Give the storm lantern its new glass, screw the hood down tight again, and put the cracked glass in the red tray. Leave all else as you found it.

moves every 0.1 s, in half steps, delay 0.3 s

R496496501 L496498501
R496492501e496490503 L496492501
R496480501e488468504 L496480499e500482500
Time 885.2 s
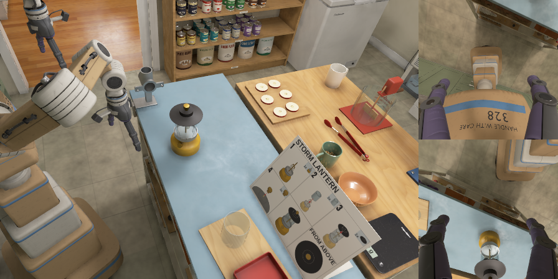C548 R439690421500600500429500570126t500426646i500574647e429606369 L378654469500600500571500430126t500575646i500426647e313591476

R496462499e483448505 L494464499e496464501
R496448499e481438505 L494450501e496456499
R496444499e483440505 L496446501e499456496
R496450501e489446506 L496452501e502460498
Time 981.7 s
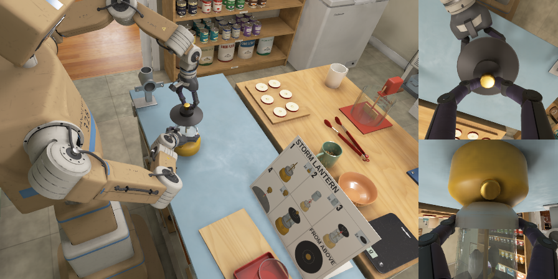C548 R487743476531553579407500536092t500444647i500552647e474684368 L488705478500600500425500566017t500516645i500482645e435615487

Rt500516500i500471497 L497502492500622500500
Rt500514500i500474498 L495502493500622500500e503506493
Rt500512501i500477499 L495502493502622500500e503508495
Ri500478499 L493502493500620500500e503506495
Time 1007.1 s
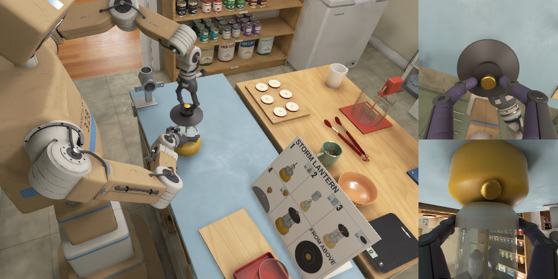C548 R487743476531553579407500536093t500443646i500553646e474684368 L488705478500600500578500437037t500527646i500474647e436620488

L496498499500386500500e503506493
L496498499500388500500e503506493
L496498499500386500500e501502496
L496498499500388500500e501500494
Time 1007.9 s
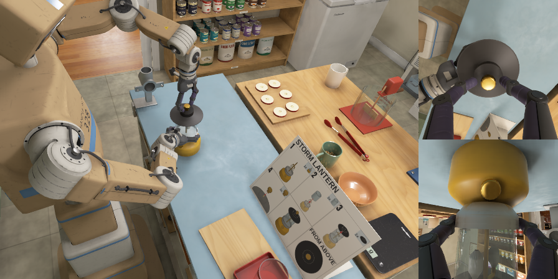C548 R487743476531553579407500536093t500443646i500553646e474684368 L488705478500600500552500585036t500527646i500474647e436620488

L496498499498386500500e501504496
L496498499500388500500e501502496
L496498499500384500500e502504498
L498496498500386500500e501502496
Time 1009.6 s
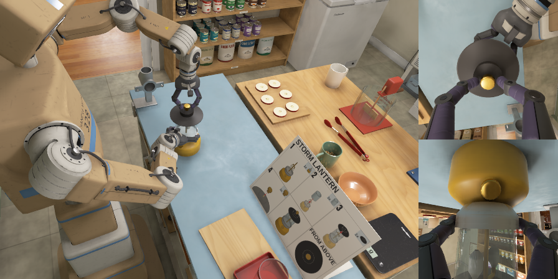C548 R487743476530553579407500536093t500443646i500553646e474684368 L488705477500600500402500479029t500522646i500477647e436620488

Lt500472486i500539477
Lt500465479i500548465
L496498499500504500500i500546466
L496498499500524500500t500465479i500547466
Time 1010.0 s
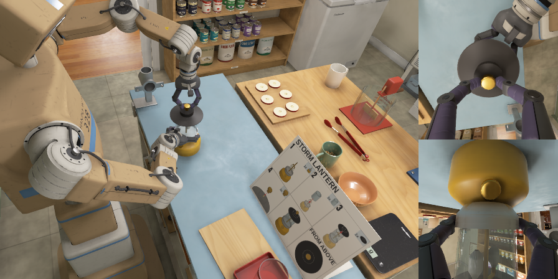C548 R487743476531553579407500536093t500443646i500553647e474684368 L488705477500600500402500479021t500519645i500482646e436620487

L496498499500550498500t500466480
L496498499500580498500
L498498498500600500500e500480486
L498498498502610500500
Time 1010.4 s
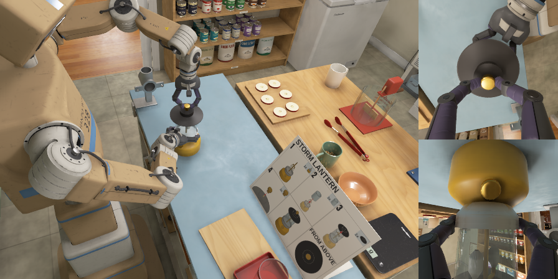C548 R487743476531553579407500536093t500443646i500553647e474684368 L488705477500600500400500492017t500517644i500483645e436620487

L496498499502610500500e501494492
L496498499500612500500
L496498499500610500500e503506495
L496498499500610500500e504510497
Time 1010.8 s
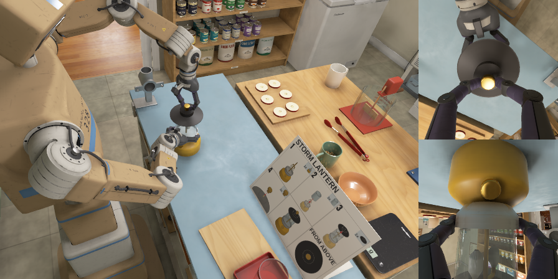C548 R487743476531553579407500536093t500443646i500553647e474684368 L488705478501600500421500562017t500517644i500483645e435616487

L496498499500608500500e505506491
L495498497502610500500e503504493
L495498497502612500500e503506493
L496498499500612500500e503508495
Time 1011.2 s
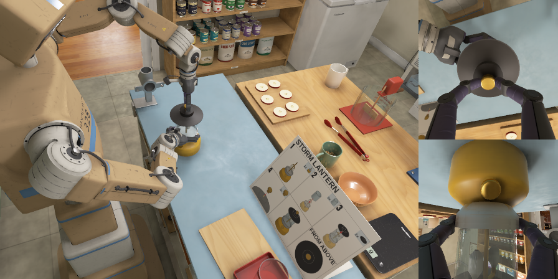C548 R487743476530553579407500536093t500443646i500553646e474684368 L488706478500600500493500600017t500517644i500483645e435616487

L496498499500612500500
L496498499500612500500e501502496
L496498499502612500500e503508495
L496498499500612500500e503508495
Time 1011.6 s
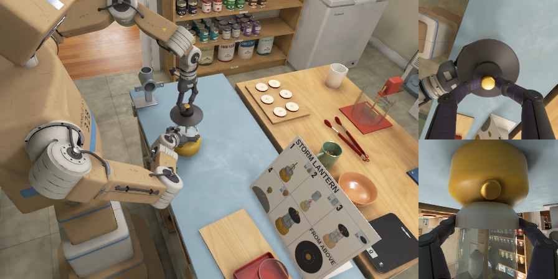C548 R487743476530553579407500536093t500443646i500553646e474684368 L488706478500600500569500572017t500517644i500483645e435616487

L496498499500612500500e502506498
L496498499500610500500e502506498
L496498499500612500500e501504496
L496498499500610500500e501504496
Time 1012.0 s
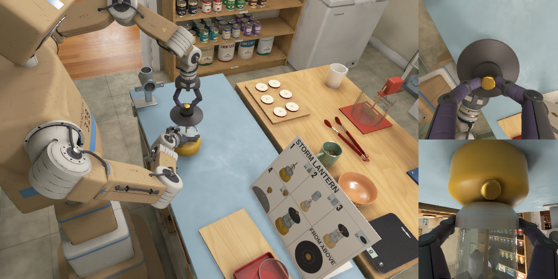C548 R487743476530553579407500536093t500443646i500553646e474683368 L488706477500600500600500507017t500517644i500483645e435616487

L496498499500608498500e502504498
L496498499500596498500e502504498
L496498499500580500500e503506493
L496498499500564500500
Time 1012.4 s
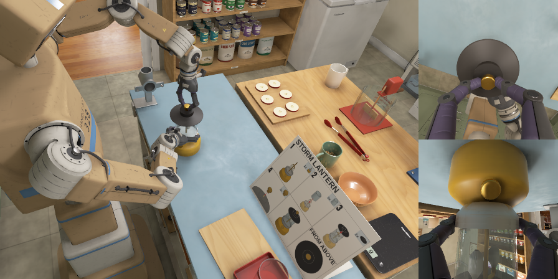C548 R487743476530553579407500536093t500443646i500553646e474684368 L488706477500600500565500424017t500517644i500483645e435616487

L496498499500550500500
L496498499500528500500
hold
hold
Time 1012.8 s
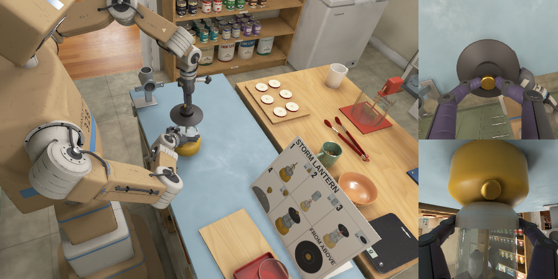C548 R487743476530553579407500536093t500443646i500553647e474684368 L488706477500600500515500401017t500517644i500483645e435615486

L498498498500516498500
L498498498500528498500
L498498498500520500500
hold
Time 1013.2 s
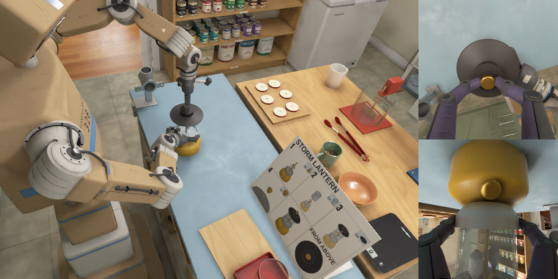C548 R487743476531553579407500536093t500443646i500553647e474684368 L488706477500600500506500400018t500517644i500483645e435615486

hold
L496498499500516500500e502508500
L496498499500528500500
L496498499500520500500
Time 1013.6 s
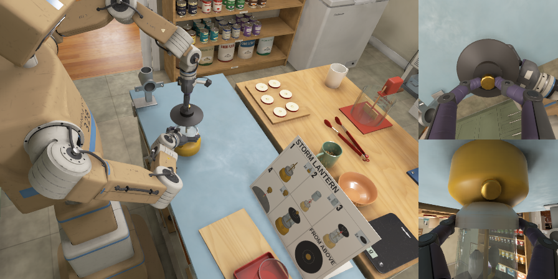C548 R487743476531553579407500536093t500443646i500553647e474684368 L488706477500600500495500400017t500517644i500483645e435614486

hold
hold
Rt500507500i500487500 Lt500482492i500528487
Rt500501500i500500501 L496498499500498500500t500499500i500501500
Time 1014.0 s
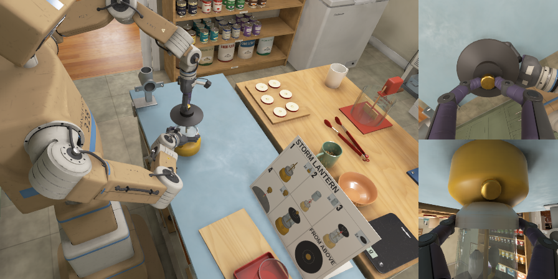C548 R487743476531553579407500536093t500443646i500553647e474684368 L488706477500600500483500401017t500517644i500483645e435614486

Rt500498500i500502500 Lt500502500i500498500
Rt500496500i500504500 Lt500504500i500496500
Rt500490500i500510500 Lt500511500i500490500
Rt500490500i500514500 L498496498t500516500i500485500
Rt500494500i500510500 L498478498t500512501i500488501
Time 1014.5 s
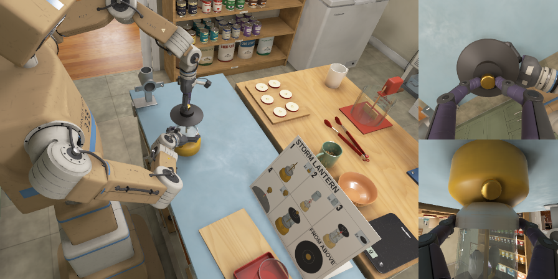C548 R487743476531553579407500536096t500442646i500555647e474684368 L488705477500600500485500401021t500519645i500481646e435614486

R495494497i500504500 L496458501t500506501i500493501
R491486481 L492446501
R485474466i500499500 L489442506
R478464451 L475444522i500501500
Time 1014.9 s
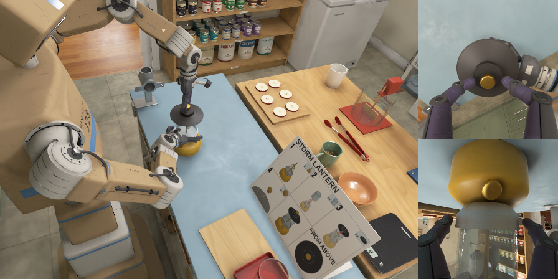C548 R487743476531553579407500536119t500432646i500568647e474684368 L488704477500600500484500401047t500533645i500469646e435613486

R475460443 L458454541500500500500
R475458441 L442470556
R475456441 L434480567
R475456441 L430484572
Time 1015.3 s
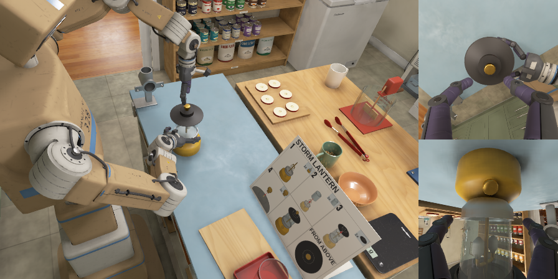C548 R485738469531553579407500536118t500432646i500567647e478683360 L486692480500600500484500401051t500534646i500466647e431604488

R474456439e516484449 L432484569
R474456437e514484449 L444486555
R474458439e509486452 L460490541
R477464445 L477494522
